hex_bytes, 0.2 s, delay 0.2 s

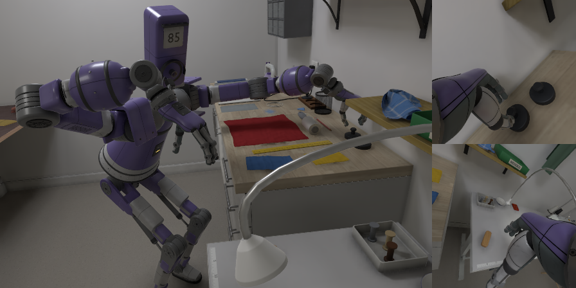R -81 324 689, 0 100 0, 87 0 -50, 96, tips 15 -12 123, 21 106 124, 4 106 125, -13 107 122. L 503 433 1094, 12 99 -3, -97 12 23, 36, tips 15 -21 124, 21 -72 125, 4 -72 125, -13 -73 122. Base. Camera 1368, -3 40 91, 100 8 0

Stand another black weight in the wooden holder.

8008008008008008000008008008008008008008008008008008008007FA81585D800800800AB68017E87FA80080080080080080080080D800800800800
